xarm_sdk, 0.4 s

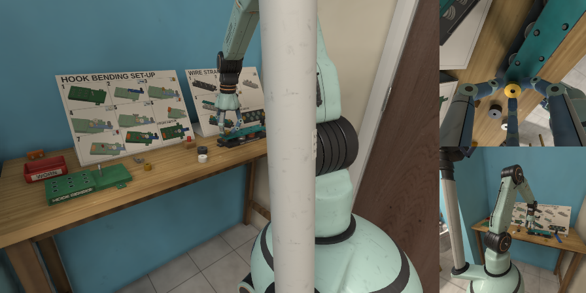R 358 -221 60, 1 -1 -100, -98 21 -2, 36, tips 0 -26 147, 23 13 147, -23 13 147. Base. Camera -162 439 364, 59 -70 -41, -76 -65 2
arm.set_servo_cartesian([357.9, -220.6, 59.7, -179.1, -0.6, -102.1])
arm.set_gripper_position(215)
arm.move_thumb(0.0, -25.8, 146.6)
arm.move_index(22.8, 12.8, 146.5)
arm.move_middle(-22.7, 12.8, 146.8)
base.move(0.0, 0.0, 0.0)

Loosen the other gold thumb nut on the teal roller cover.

arm.set_servo_cartesian([357.8, -220.4, 59.8, -179.2, -0.6, -113.4])
arm.set_gripper_position(214)
arm.move_thumb(0.0, -25.9, 146.6)
arm.move_index(22.1, 13.0, 146.4)
arm.move_middle(-22.3, 13.0, 146.7)
base.move(0.1, 0.0, 0.0)
